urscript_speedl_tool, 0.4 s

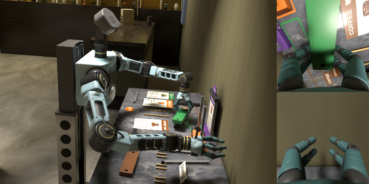R 386 620 1074, 99 3 -11, -11 -1 -99, 33, tips 18 -25 130, 19 25 131, -19 25 131, -19 -25 131. L 315 711 1655, 2 100 -2, -92 2 39, 51, tips 19 33 131, 19 -34 131, -19 -34 131, -19 33 131. Base. Camera 782, 2 34 94, 100 -5 0

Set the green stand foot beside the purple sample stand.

speedl(in_tool([0.000, 0.000, 0.000, 0.00, 0.00, 0.00]), a=5) # right
rq_move(179) # right
set_thumb([0.000, 0.000, 0.000]) # right
set_index([0.000, 0.000, 0.000]) # right
set_middle([0.000, 0.000, 0.000]) # right
set_ring([0.000, 0.000, 0.000]) # right
speedl(in_tool([-0.039, 0.001, 0.014, -0.04, -0.02, -0.41]), a=5) # left
rq_move(171) # left
set_thumb([0.000, 0.000, 0.000]) # left
set_index([0.000, 0.000, 0.000]) # left
set_middle([0.000, 0.000, 0.000]) # left
set_ring([0.000, 0.000, 0.000]) # left
set_base([0.000, 0.000, 0.000])
